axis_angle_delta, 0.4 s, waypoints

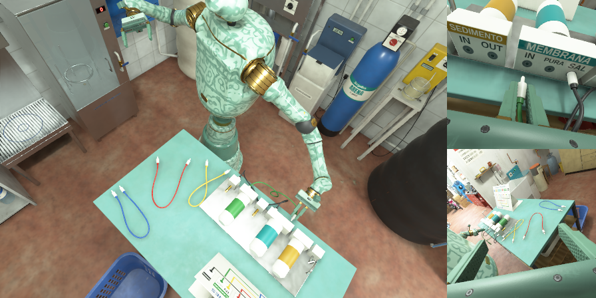R 331 -286 435, 33 89 -31, 86 -41 -29, 110. L 70 714 35, 81 21 -55, 25 -97 0, 14. Base. Camera 636 741 1186, -36 -38 -85, -82 56 9

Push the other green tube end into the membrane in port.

right position: 0.0 0.0 0.0
left position: 0.7 0.0 0.1; rotation: 0.45 -0.56 -0.70 0.7; gripper: 0.0
base: 0.0 0.0 0.0
